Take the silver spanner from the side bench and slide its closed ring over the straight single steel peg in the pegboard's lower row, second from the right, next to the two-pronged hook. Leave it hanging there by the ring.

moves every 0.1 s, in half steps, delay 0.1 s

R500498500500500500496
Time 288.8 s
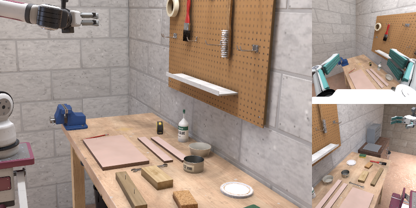C514 R428520615519507598598493482120e331510572

R504510504495502506500
R512530511487506515491
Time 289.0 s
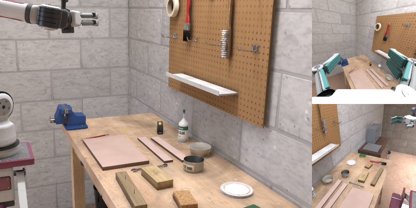C514 R429521615519509598598495481116e331510573

R524552519479512524500
R532570524472518531491
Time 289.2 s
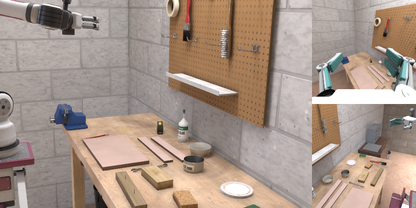C514 R431527617522518596597501477108e333508578

R538584529466522537500
R545594530464528540491
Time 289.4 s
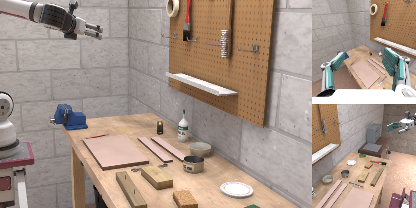C514 R435536620526533591594511469100e335506585

R551596530464536537500
R551594530463540534491
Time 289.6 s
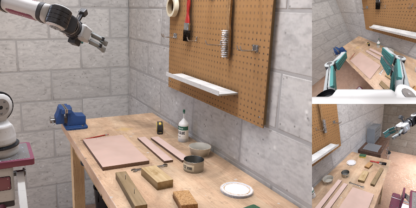C514 R439544622530545584589518459091e336505589

R552594529465544533500
R552592529467546527491
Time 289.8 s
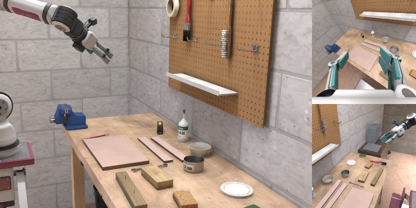C514 R446557626536563569576523439082e339503596

R555590528468548520500
R555588528467548513491
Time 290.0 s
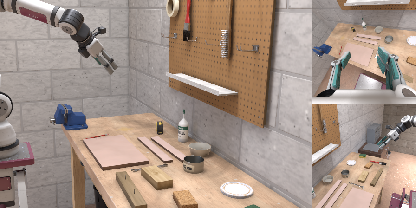C514 R452568629541574554562521424074e342503600

R555588528466542507500
R557588530466534502491
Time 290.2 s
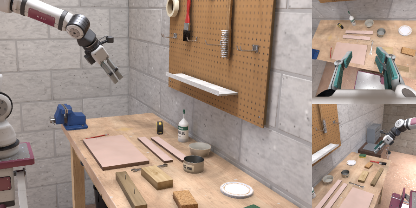C514 R458578632545581537548513413065e347502605

R557590530469524499500
R555588531474514498491
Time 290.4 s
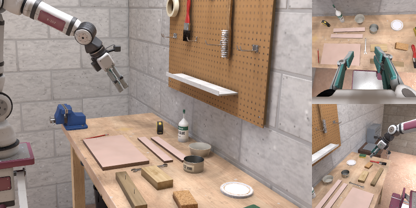C514 R465588636548585523540502408056e354503613

R555588528482506499500
R554588530490502502491
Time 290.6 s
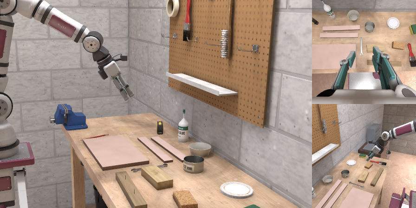C514 R471598639548586515537496407047e364505621

R552588529496500504500
R551590527496500507496
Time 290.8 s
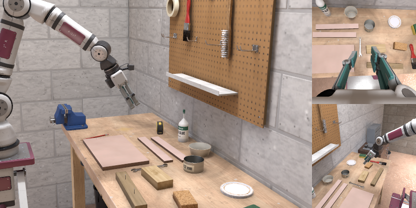C514 R476608642546588513537495407038e373509628

R551594527496500510500
R550592529497500516500e594558545
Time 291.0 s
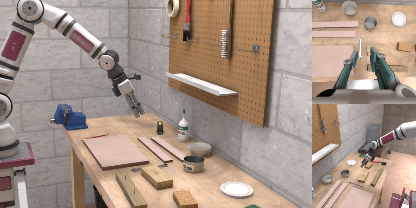C514 R482619645543590512537495407034e383514634

R547592526495500520500
R545596525493500523500
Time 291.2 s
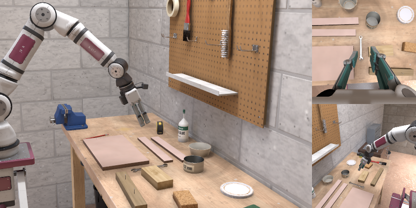C514 R487630648535593510537496407034e394522639

R541596523493498526500
R538598521493498526500
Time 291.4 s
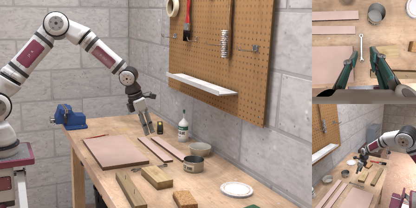C514 R491638650528596508538496407034e399526642

R532594515493500526500
R526590513494500524500
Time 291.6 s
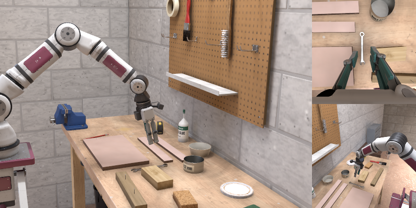C514 R496652652515599504538498408034e413543649

R519578509495500520500e557588509
R510568507495500517500e545576503
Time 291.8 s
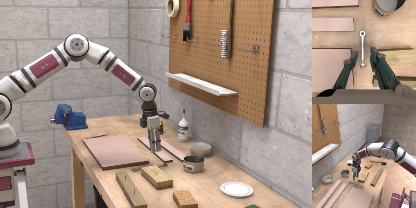C514 R498661653507600502538499408034e419553650

R504548504496500510500
R504532501499500507500
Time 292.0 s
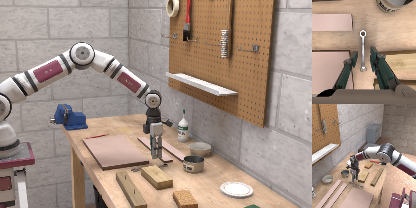C514 R499667654502600500539500408034e423560650

R501514499499500504500
R499504499
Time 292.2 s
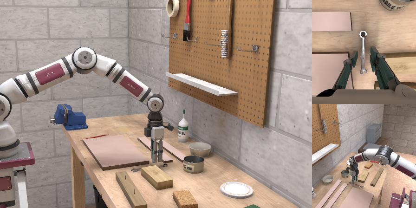C514 R499669654500600500538500408034e424563650

R497498500
hold
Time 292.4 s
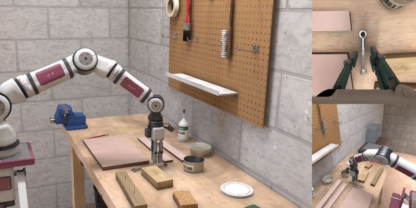C514 R499670654500600500539500408034e424563650

hold
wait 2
R499494499
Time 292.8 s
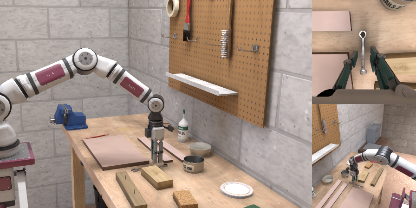C514 R499669654500600500539500408034e424563650

hold
hold
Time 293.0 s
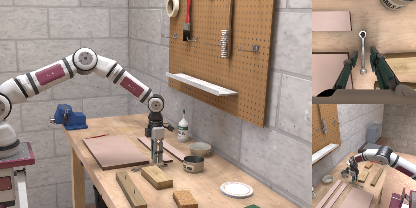C514 R499669654500600500539500408034e424562650

hold
R497498500
R497502500500500500497
R497506500
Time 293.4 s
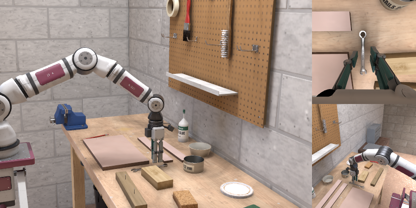C514 R499669654500600500539500408034e424562650

R497508500
R497506500
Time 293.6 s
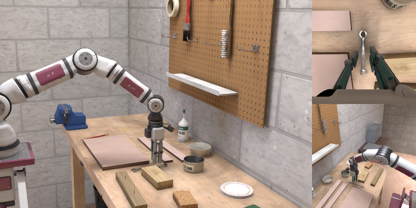C514 R499670654500600500539500408031e424563651

R499506501
R499506501
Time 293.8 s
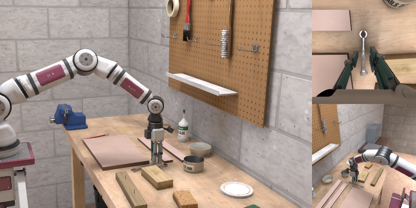C514 R499672654500600500539500408031e424564651

R499506499500498500497
R499506499
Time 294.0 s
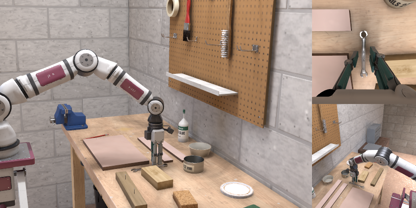C514 R499673655500600500539500408031e425565651

R499506499
R497506500
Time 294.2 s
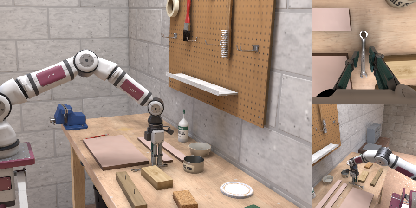C514 R499674654500600500539500408028e425565651

R497506500
R499508499
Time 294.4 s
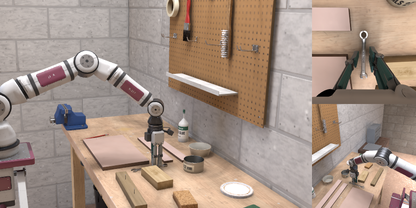C514 R499674654500600500539500408028e425565651

R500508500
R499506499
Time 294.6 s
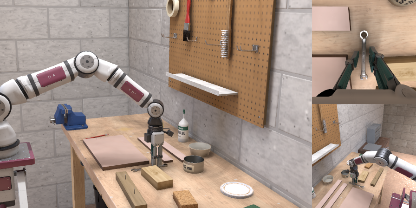C514 R499676654500600500539500408028e426567651

R497504500
R499504499
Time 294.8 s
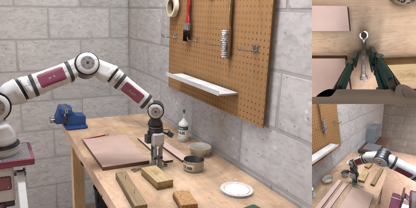C514 R499677654500600500539500408028e426567651

R500504500
R499504499
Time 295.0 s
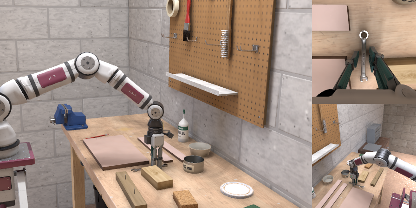C514 R499678654500600500539500408028e426568651

R497504500
R499496499
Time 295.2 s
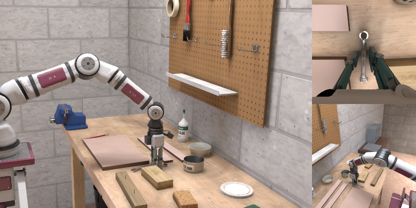C514 R499678655500600500539500408028e426568651

hold
hold
hold
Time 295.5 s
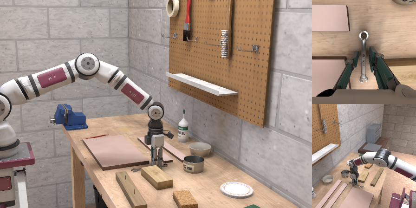C514 R499678654500600500539500408028e426568651

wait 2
R497498500500500500472
hold
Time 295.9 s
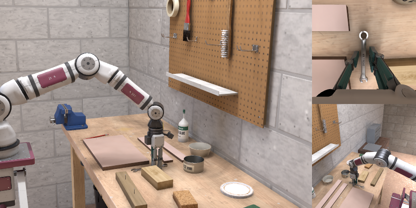C514 R499678655500600500539500408027e426568651

hold
R499496499
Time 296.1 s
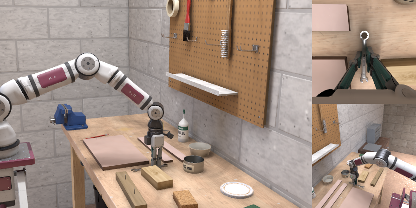C514 R499678655500600500539500408013e426568651

R499494499
R499484499
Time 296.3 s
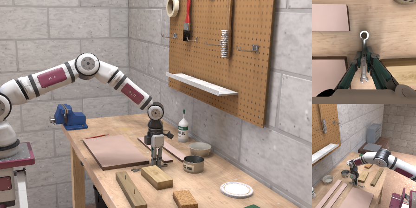C514 R499678655500600500539500408013e426568651

R499470499
R499452499
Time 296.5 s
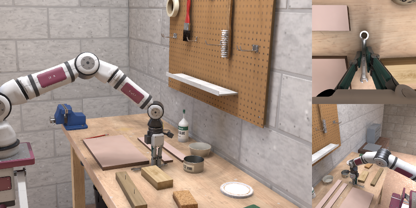C514 R499675655500600500539500408013e425566651

R499442499
R499448499
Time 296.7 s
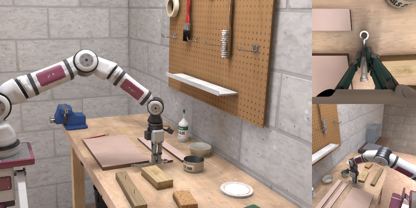C514 R499669655500600500539500408013e424563651

R499464499
R499480499
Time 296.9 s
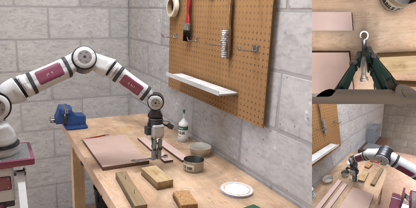C514 R499666655500600500539500408013e423561651

hold
hold
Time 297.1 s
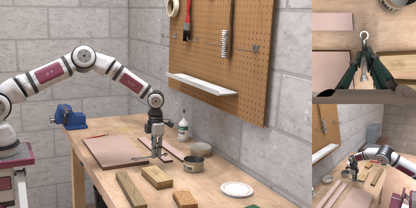C514 R499665654500600500539500408013e423560651

hold
R500492497
R501480493e500486500
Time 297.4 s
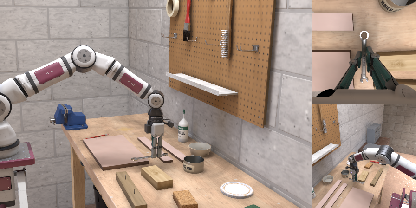C514 R499665654500600500539500408013e423560651

R501462490e501470499
R502448489e500458494
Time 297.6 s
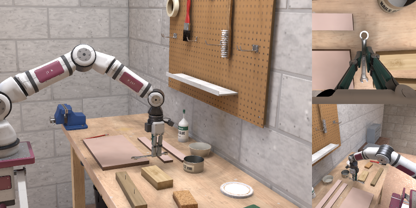C514 R500661653500600500539500408013e423557651

R500442497e497456492
R500444500e497458489
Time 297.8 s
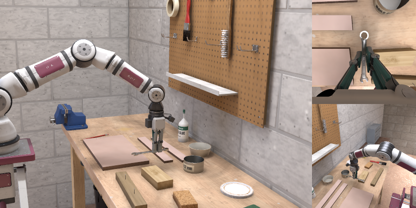C514 R500655652500600500539500408013e422552649

R499454501e498464490
R496458502e498464487
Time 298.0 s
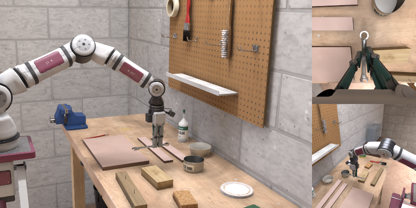C514 R500650653500600500539500408013e422548648

R495462506e498466487
R492476512e497480494
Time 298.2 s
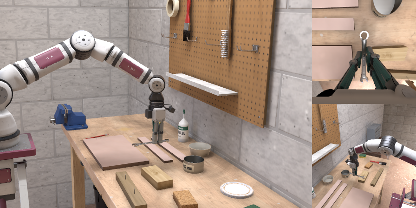C514 R500646653500600500539500408013e422544647

R492492512e496494502
Re497500503
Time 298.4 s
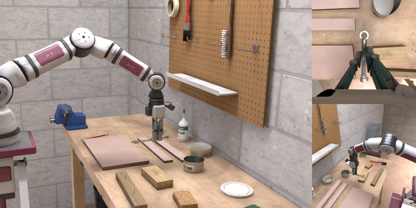C514 R499645654500600500539500408013e422543647

hold
hold
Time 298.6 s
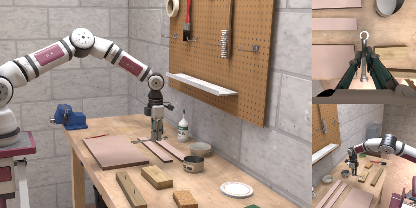C514 R499645655500600500539500408013e421543647

hold
R501476499504500493500
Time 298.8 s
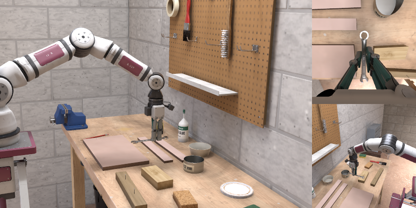C514 R499645655500600500539500408013e421543647

R501454499508500485500
R503428503510500480500
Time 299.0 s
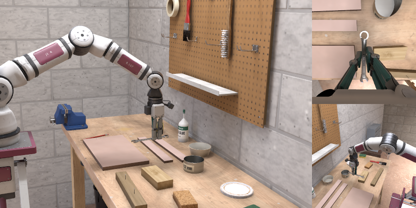C514 R499641655505600503539500408013e419538646

R506414505512500475500
R512400508513500471500
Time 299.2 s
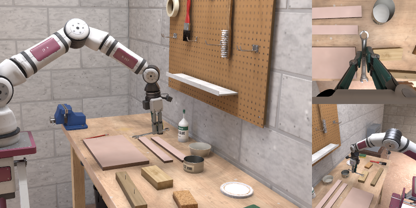C514 R500632655514599507540501408013e414529645

R515394511515500468500
R518392513515500468500
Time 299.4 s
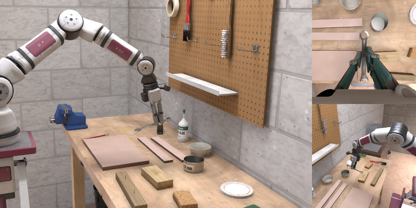C514 R502621657526596513540501408013e409521642

R520392513514500470500
R525394517513500474500
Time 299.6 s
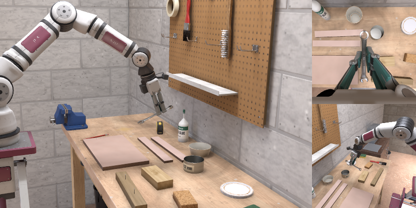C514 R504610658537591518540502408013e404514639

R526394519510500477500
R528398520506500481500
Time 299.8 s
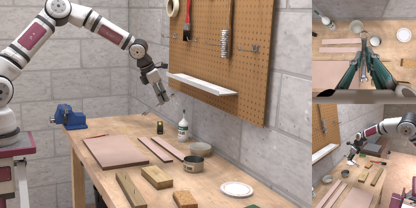C514 R508599660544587521540502408013e400510637

R531396523506500484500
R534402522506500484500
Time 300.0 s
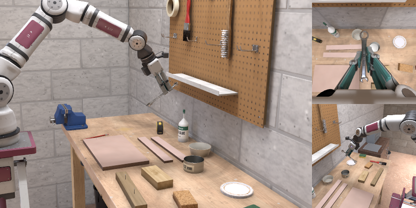C514 R511588663550584523540501408013e398508636

R535398524506500484500
R537402525506500484500
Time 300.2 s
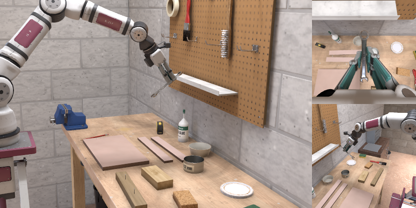C514 R515577665554580525540501408013e397508636

R541402526506500484500
R545404528506500484500
